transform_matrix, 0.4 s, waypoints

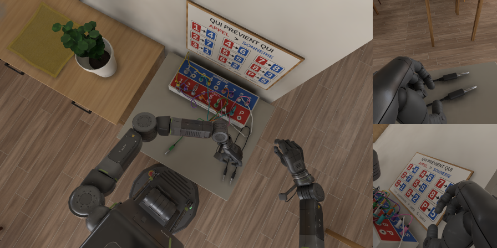R 611 -173 197, 33 73 -60, 25 55 80, 10, tips 17 29 106, 18 65 108, 6 43 74, -10 41 66, -21 39 60. L 441 -107 34, -47 -18 -87, -36 93 0, 10, tips 17 -29 107, 18 -65 107, 6 -43 74, -10 -40 66, -22 -39 60. Base. Camera 339 71 1050, 12 10 -99, 64 -77 0
right matrix: -0.909 0.248 0.335 0.611 0.416 0.549 0.725 -0.173 -0.004 0.799 -0.602 0.197; gripper: 0.010; thumb: 0.017 0.029 0.106; index: 0.018 0.065 0.108; middle: 0.006 0.043 0.074; ring: -0.010 0.041 0.066; little: -0.021 0.039 0.060
left matrix: -0.809 -0.356 -0.468 0.441 -0.310 0.934 -0.176 -0.107 0.500 0.003 -0.866 0.034; gripper: 0.010; thumb: 0.017 -0.029 0.107; index: 0.018 -0.065 0.107; middle: 0.006 -0.043 0.074; ring: -0.010 -0.040 0.066; little: -0.022 -0.039 0.060
base: 0.000 0.000 0.000

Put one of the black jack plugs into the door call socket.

right matrix: -0.909 0.247 0.335 0.611 0.417 0.549 0.724 -0.173 -0.005 0.798 -0.603 0.197; index: 0.017 0.065 0.108; ring: -0.010 0.041 0.065; little: -0.022 0.039 0.059
left matrix: -0.803 -0.372 -0.466 0.406 -0.323 0.928 -0.183 -0.118 0.501 0.004 -0.866 0.009; gripper: 0.011; thumb: 0.017 -0.029 0.106; index: 0.017 -0.065 0.107; ring: -0.010 -0.041 0.067; little: -0.021 -0.038 0.059
base: 0.000 0.000 -0.001
